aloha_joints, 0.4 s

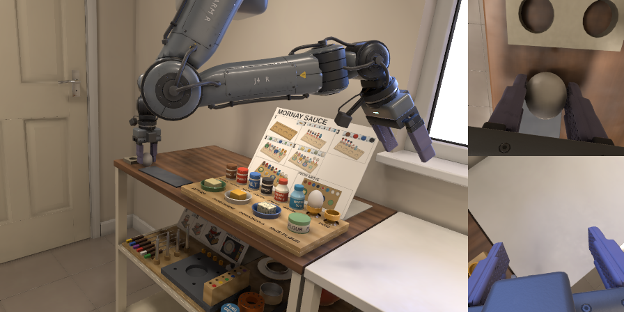R joints -31 4 0 138 2 -69 -3, 373 -262 294, 61 -4 -79, 5 -100 9, 94. L joints -7 68 -119 86 36 -18 27, -158 480 29, 1 -1 -100, 89 46 0, 44. Torso joints 648. Base. Camera -137 -888 453, 22 94 -27, 98 -20 9
[-0.125, 1.181, -2.078, 1.494, 0.630, -0.319, 0.472, 0.47, -0.548, 0.071, -0.001, 2.411, 0.034, -1.205, -0.058, 1.00, 0.648, 0.000, 0.000, 0.000]

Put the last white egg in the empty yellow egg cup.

[-0.124, 1.192, -2.079, 1.509, 0.634, -0.320, 0.464, 0.39, -0.548, 0.072, -0.002, 2.411, 0.035, -1.205, -0.058, 1.00, 0.648, 0.000, 0.000, 0.000]
